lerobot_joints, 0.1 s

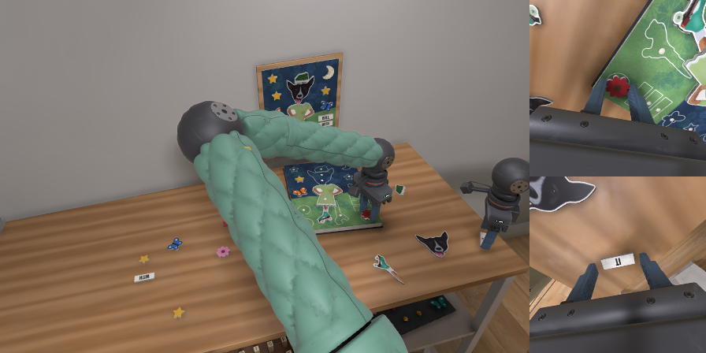R joints 96 73 -106 138 -97 81 16, 516 -318 24, 0 0 -100, 76 -65 0, 67. L joints 113 17 -123 106 105 -60 0, 694 -57 38, 0 0 -100, 98 19 0, 35. Torso joints 554. Base. Camera 5 417 835, 76 -19 -63, -29 -96 -7
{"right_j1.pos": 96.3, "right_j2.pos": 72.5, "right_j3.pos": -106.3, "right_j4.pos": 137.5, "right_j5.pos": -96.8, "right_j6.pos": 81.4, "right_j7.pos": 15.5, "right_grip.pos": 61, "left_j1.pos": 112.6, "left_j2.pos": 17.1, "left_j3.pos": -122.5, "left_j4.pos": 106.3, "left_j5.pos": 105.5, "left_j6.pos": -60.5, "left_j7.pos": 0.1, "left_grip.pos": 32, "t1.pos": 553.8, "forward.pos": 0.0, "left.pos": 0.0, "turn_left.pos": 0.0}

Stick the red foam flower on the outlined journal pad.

{"right_j1.pos": 95.4, "right_j2.pos": 72.4, "right_j3.pos": -106.7, "right_j4.pos": 137.5, "right_j5.pos": -97.9, "right_j6.pos": 80.8, "right_j7.pos": 15.7, "right_grip.pos": 61, "left_j1.pos": 112.2, "left_j2.pos": 17.1, "left_j3.pos": -122.8, "left_j4.pos": 106.3, "left_j5.pos": 104.9, "left_j6.pos": -60.1, "left_j7.pos": 0.4, "left_grip.pos": 28, "t1.pos": 553.9, "forward.pos": 0.0, "left.pos": 0.0, "turn_left.pos": 0.0}
